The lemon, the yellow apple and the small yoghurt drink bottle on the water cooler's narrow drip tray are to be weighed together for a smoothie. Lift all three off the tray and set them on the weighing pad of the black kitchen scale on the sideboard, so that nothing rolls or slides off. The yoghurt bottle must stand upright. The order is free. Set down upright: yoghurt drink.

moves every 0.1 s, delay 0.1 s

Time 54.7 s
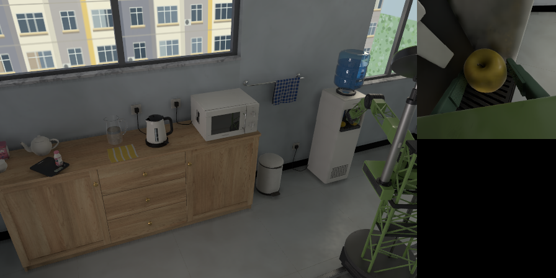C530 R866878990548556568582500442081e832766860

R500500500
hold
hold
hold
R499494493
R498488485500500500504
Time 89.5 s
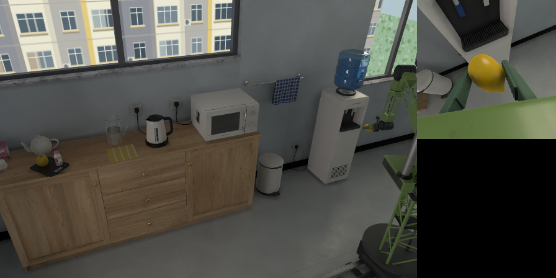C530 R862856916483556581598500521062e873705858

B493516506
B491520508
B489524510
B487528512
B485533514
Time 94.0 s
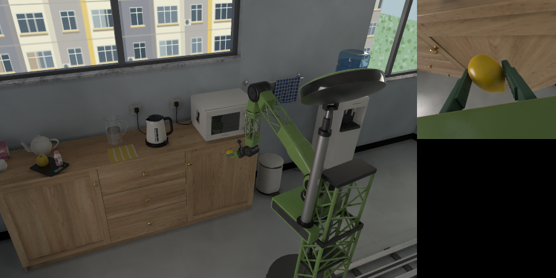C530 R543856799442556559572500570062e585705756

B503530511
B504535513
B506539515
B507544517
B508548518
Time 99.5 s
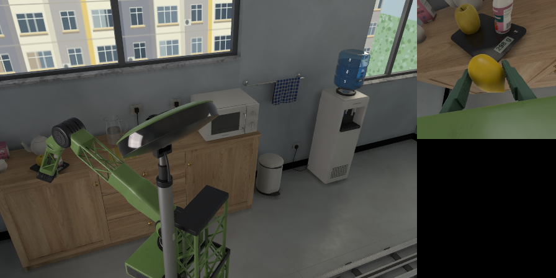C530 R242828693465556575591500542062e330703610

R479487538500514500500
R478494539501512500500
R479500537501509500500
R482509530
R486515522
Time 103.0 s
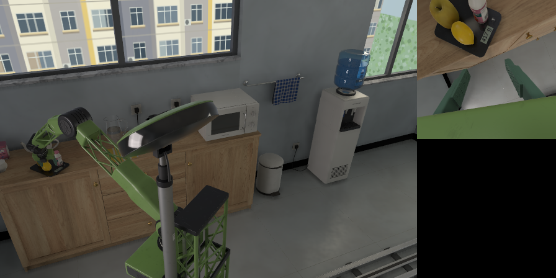C530 R249807686490590542598500522075e340689611

R500500500499500500497
R498499509500500500500
R497499523502500500497
R496499537503500500500
R495498547504500501500
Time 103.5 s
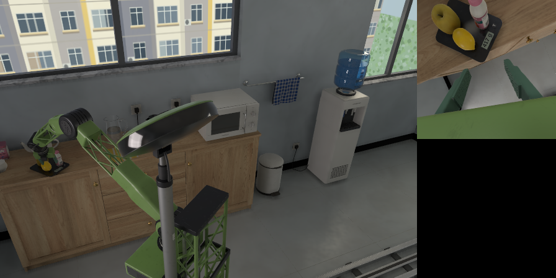C530 R249807693491590543598500522071e340691613

R494498552504500501500
R493498552504500501500
R494502543503500501497
R494505530502500501500
R496504517
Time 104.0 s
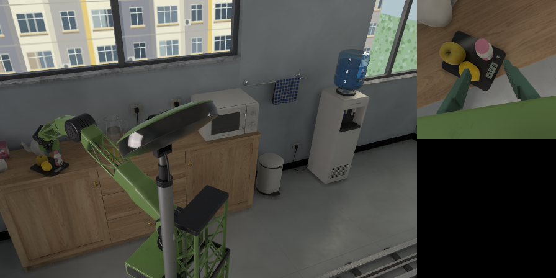C530 R245807718490587548598500521068e339704626

R498502507501500500500
hold
R499499500
hold
hold
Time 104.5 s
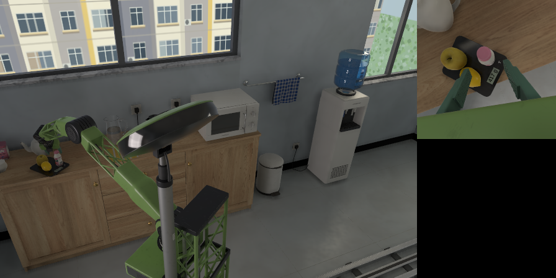C530 R244807721489587549598500521068e338708628

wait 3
R500500499
hold
hold
R500502501
R499509506
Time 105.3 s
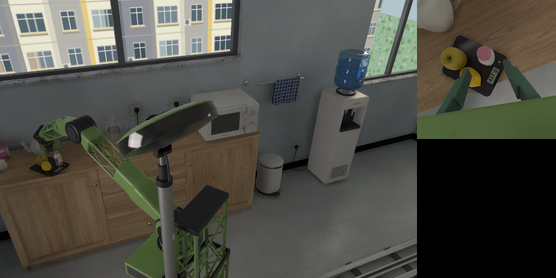C530 R244807721489587549598500521068e338708628

R497517511
R496523514
R497523514
R498520512
R498518511
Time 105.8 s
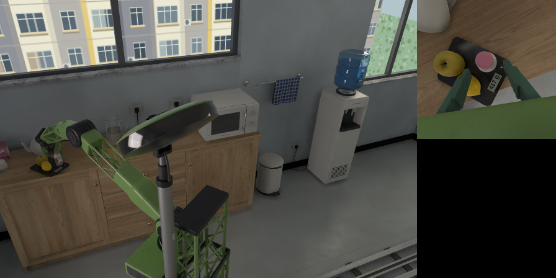C530 R243816727490587549598500521068e336717633

R498515509
R499514507
R499507504
hold
hold
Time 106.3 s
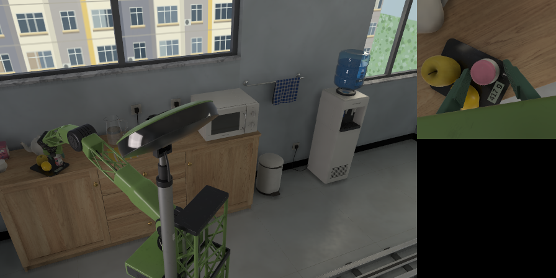C530 R242824731489587549598500521068e334725636

R500500500500500500471
hold
hold
hold
hold
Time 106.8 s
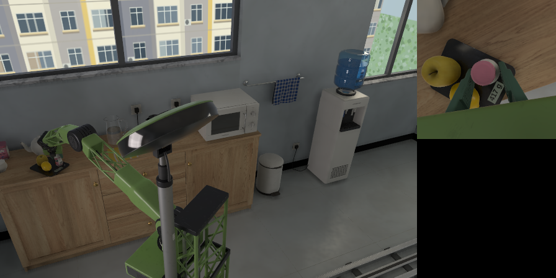C530 R242824731489587549598500521045e334725636

hold
hold
hold
R499495500
R497490501
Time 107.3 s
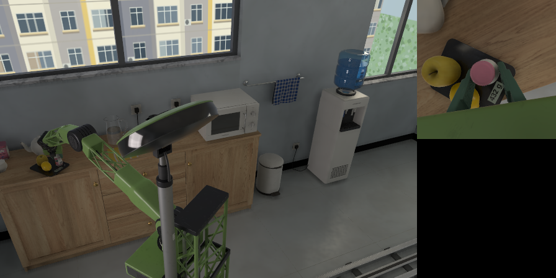C530 R242824731489587549598500521045e334725636

R493491502
R489496504
R489502505
R491504504
R495506502
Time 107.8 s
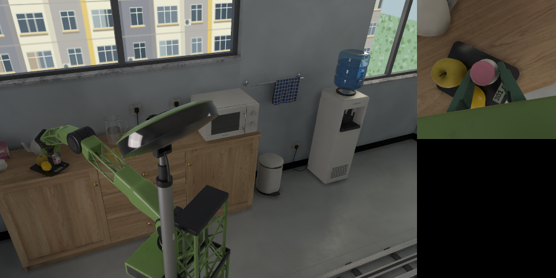C530 R238821732490587548598500521045e333730636

R498508501
hold
hold
R500501500500500500518
hold
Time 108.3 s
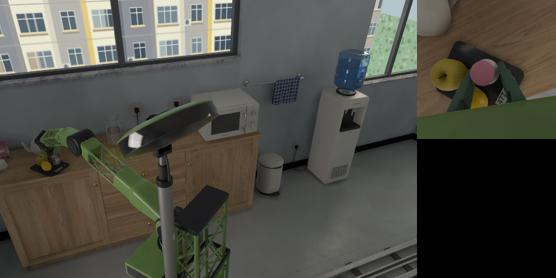C530 R236824733489587549598500521045e332733637

hold
hold
hold
hold
R502489494
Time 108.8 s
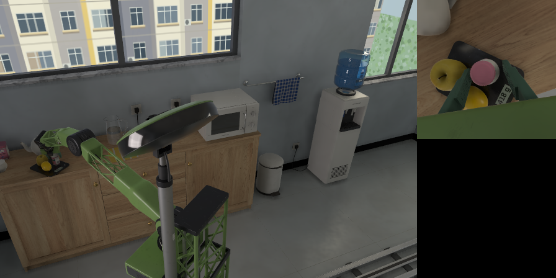C530 R236824733489587549598500521063e332733637

R503477487
R504465481
R507465478
R516468472499500500500
R524473467497500499500
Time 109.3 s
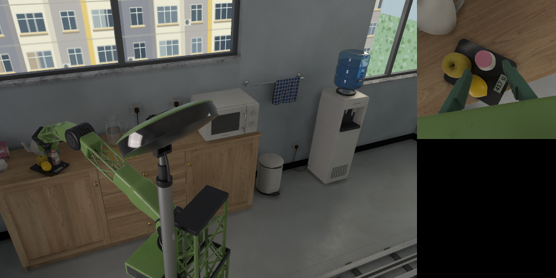C530 R239811726489587549598500521063e334718631

R531480465496500499500
R533486466496500499500
R529489472496500499500
R520493481
R511498491498501499500
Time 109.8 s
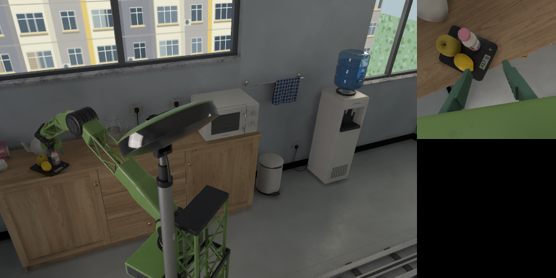C530 R254800708490589544598500522063e345692621

hold
hold
hold
hold
hold
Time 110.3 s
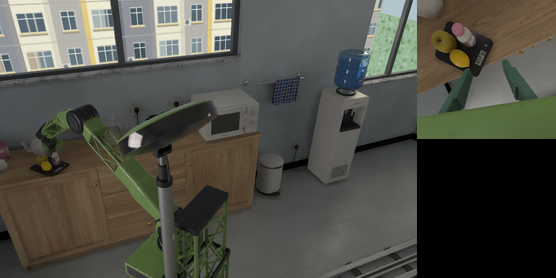C530 R257800706491590543598500521063e347689620

hold
hold
hold
hold
hold
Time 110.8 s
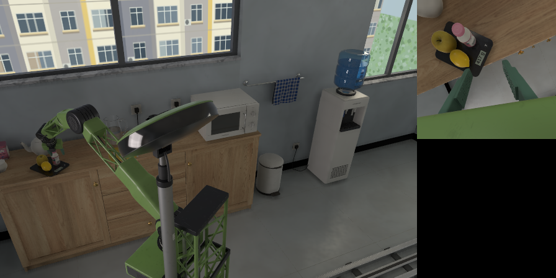C530 R257800706491590543598500521063e346689620

hold
hold
hold
hold
hold
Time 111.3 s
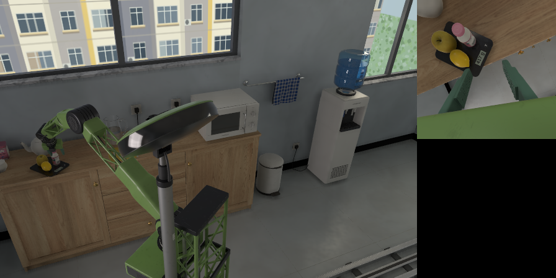C530 R257800706491590543598500521063e346689620

done
